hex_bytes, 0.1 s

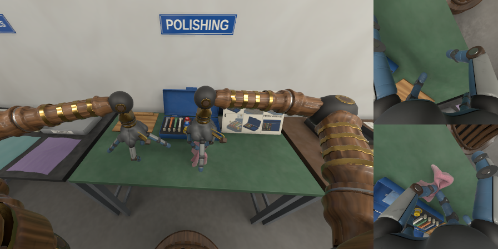R 67 505 395, 0 100 -1, -100 0 4, 0, tips 0 -8 178, 116 0 177, -1 11 177, -115 0 177. L -238 523 392, 0 100 0, 10 0 -99, 78, tips 0 49 179, 146 0 157, 0 -49 178, -146 0 158. Base. Camera 1499, 0 66 75, 100 0 0

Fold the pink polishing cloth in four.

8047D888F800800800FFF8008008008008008008008008008008008007FB7FC801800800800992800800800800800800800800800800800800800800800
